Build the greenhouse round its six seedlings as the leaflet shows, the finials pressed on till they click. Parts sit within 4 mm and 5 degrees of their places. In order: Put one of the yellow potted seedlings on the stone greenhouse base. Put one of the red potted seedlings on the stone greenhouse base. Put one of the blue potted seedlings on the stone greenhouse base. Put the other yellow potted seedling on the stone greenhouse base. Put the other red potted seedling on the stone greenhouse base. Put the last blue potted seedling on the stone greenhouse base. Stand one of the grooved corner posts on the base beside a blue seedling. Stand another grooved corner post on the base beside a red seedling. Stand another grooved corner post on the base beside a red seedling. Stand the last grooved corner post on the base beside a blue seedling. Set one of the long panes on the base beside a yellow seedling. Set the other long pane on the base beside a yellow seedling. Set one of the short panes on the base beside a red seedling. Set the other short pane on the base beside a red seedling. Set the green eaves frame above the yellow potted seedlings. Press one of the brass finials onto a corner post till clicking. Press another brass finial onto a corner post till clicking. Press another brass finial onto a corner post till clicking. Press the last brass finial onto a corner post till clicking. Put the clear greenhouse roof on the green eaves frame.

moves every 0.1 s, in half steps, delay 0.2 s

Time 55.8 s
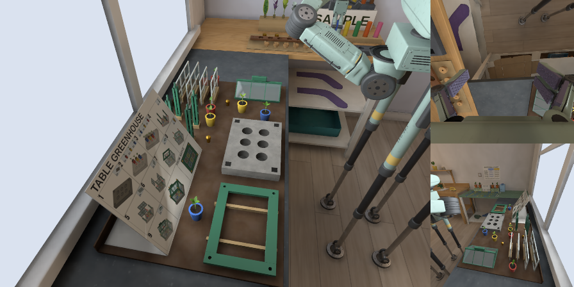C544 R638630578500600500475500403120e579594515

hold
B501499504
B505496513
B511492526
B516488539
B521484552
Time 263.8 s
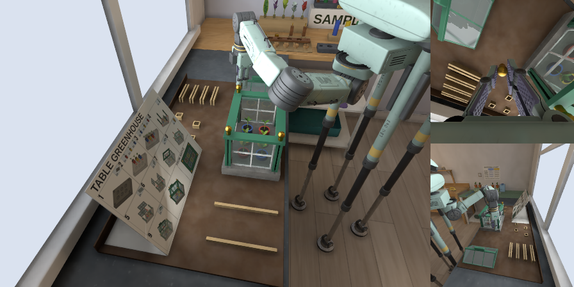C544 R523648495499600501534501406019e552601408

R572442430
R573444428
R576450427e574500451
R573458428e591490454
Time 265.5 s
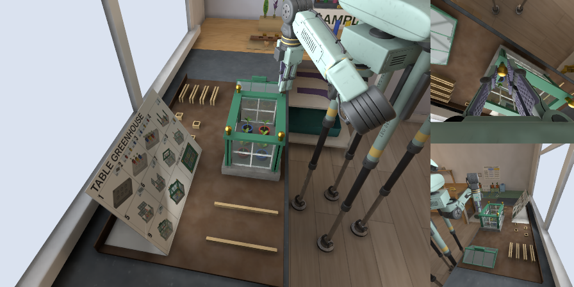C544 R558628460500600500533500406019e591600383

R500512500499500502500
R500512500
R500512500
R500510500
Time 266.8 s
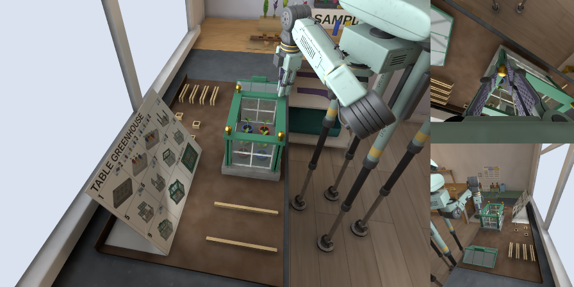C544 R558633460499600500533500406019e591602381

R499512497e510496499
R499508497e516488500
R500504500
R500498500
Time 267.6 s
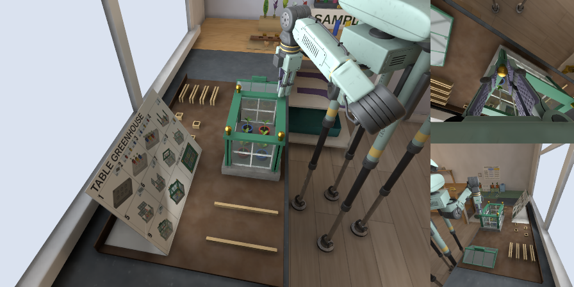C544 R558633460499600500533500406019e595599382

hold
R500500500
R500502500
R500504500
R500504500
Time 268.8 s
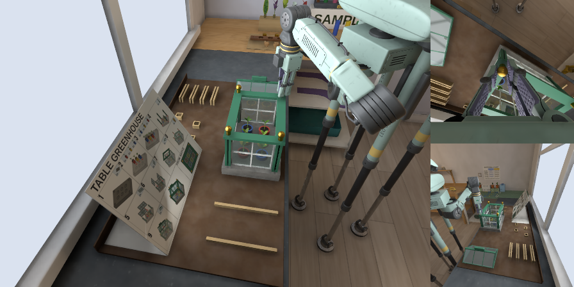C544 R558634460499600500533500406019e595599382

hold
hold
hold
R500496500
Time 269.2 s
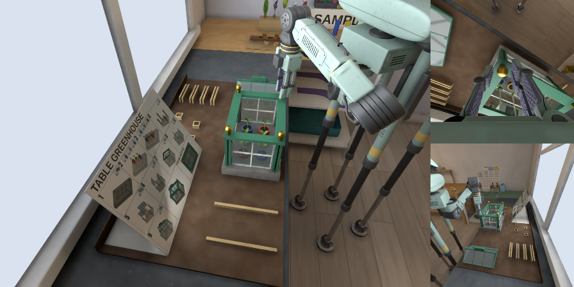C544 R558634460499600500533500406036e595599382

R500486500
R501466503
R499446506
R498446521500504500500
R492460544500510500500
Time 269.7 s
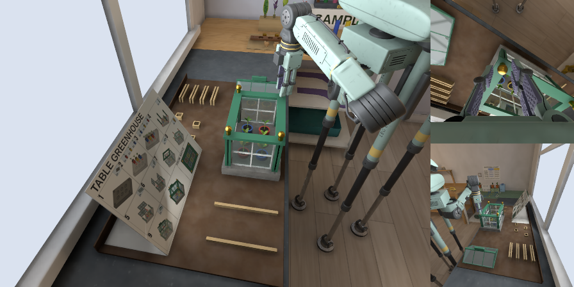C544 R558630460499600500533500406036e595597382

R489486567500516500500
R486514585500518500500e419474549
R484536598501520498500e393496556
R482548601501522498500e375516564
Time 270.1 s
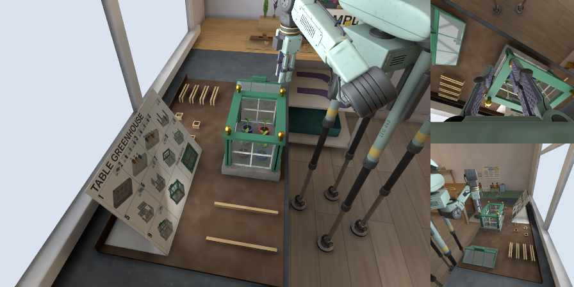C544 R557622469499600500526500404036e588589389

R483552602500522500500e380520571
R485552603502522501500e383528582
R483552602502522501500e402524586
R482552604502522501500e415518590
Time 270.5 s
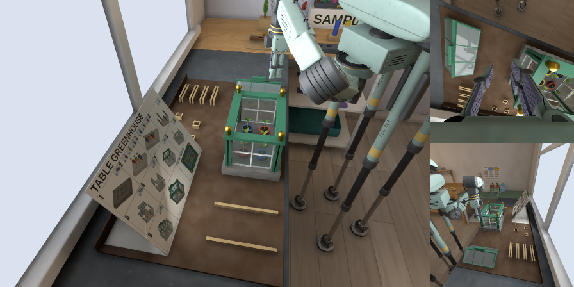C544 R553631489500600499512499401036e564590403

R483552602502522501500e417534596
R484550601502522501500e423540597
R485548592502520501500e445528586
R487540579502518501500e463516573
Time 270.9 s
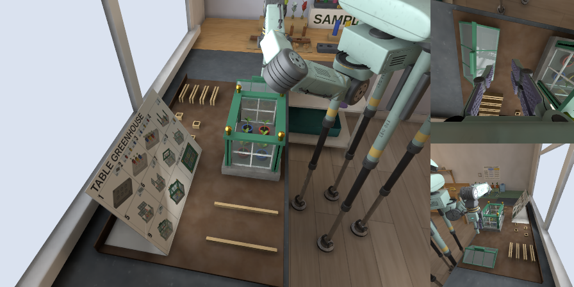C544 R550642511500600499496499400036e545595423

R490532561502514501500e477510556
R493522539504508502500e486510534
R496512520504504502500e493508517
hold
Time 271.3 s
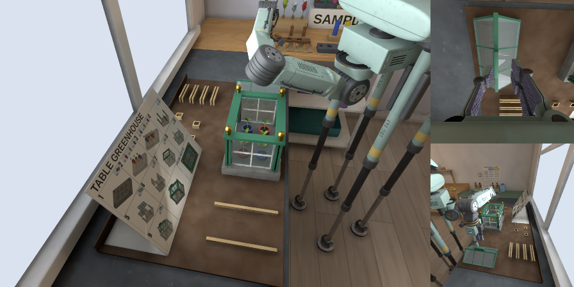C544 R548650528500600499483499402036e536599440

hold
R500500500
R500500500500500500500
R500504500
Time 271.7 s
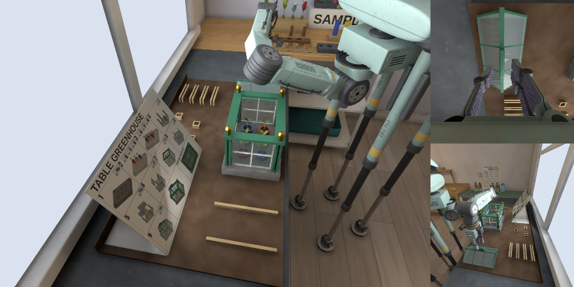C544 R547652531500600500481500402036e535600442

R500512500
R502520501
R502526501
R500530500
R500532500
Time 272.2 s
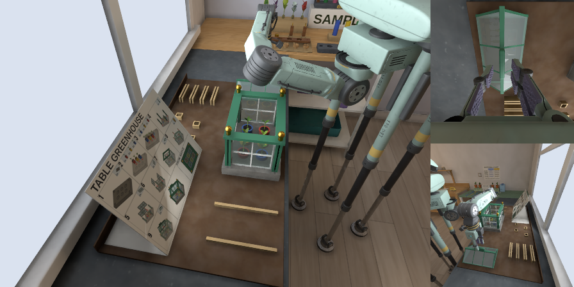C544 R547654531500600500481500402036e534601442

R500526500
R500522500
R500514500
hold
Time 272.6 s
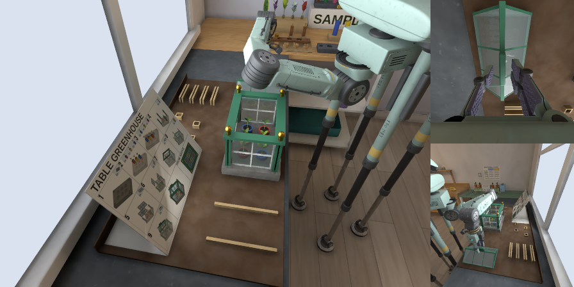C544 R548660531500600500481500402036e533604442

hold
hold
R500500500501500498464
hold
hold
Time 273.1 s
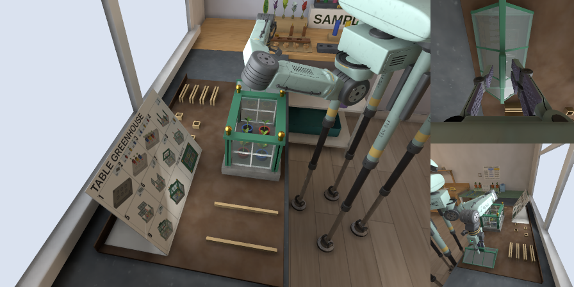C544 R548662531500600500481500402036e533605442

hold
hold
hold
hold
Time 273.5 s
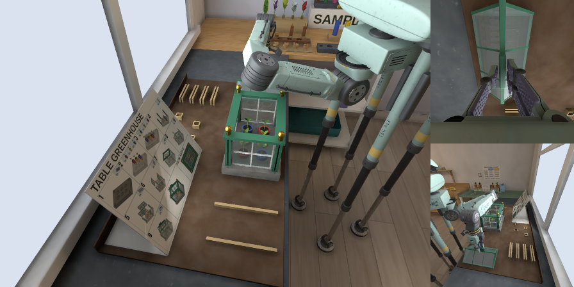C544 R548662531500600500481500402014e533605441

hold
R500496500
R500490500
R500478500
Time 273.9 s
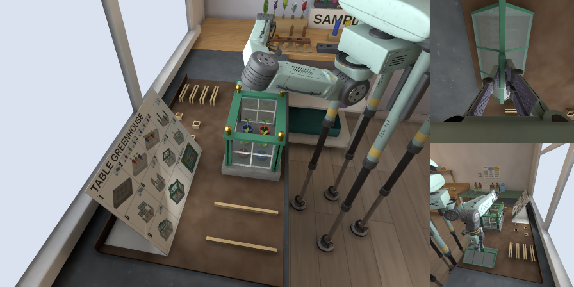C544 R547662531500600500481500402012e533605441

R500464500e508476498
R500452500e509474500
R500448500e508476502
R500458500
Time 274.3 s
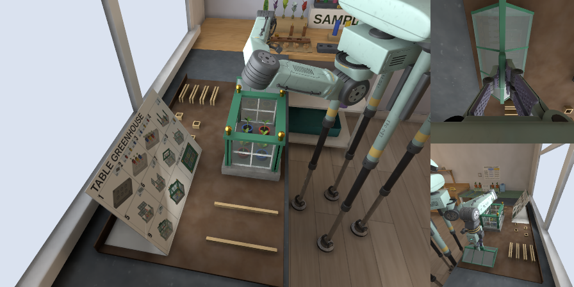C544 R548658531500600500481500402011e534603441

R500472500
R500484500
hold
hold
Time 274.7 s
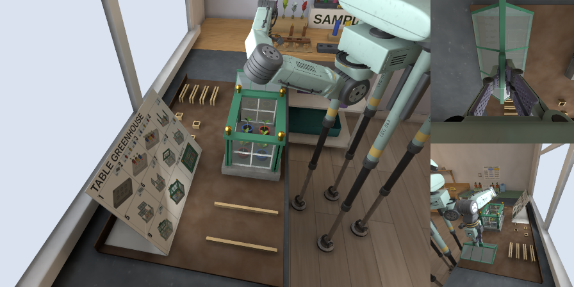C544 R548649531500600500481500402011e535599442

hold
R500490500
R501476498
R500454496
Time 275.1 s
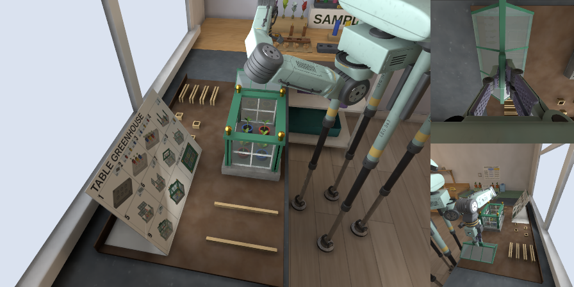C544 R547648531500600500481500402011e535599442

R499434493500502500500
R498414483500508500500
R496402470500514500500e521468486
R493402453499522502500
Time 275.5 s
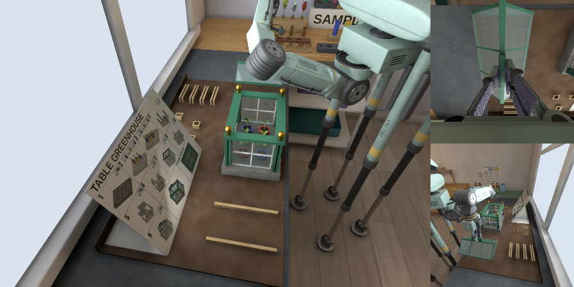C544 R547637529500600500480500402011e536595441

R492410439497528501500
R490426426498534499500
R488444421498538499500
R488460416500540500500e524506438
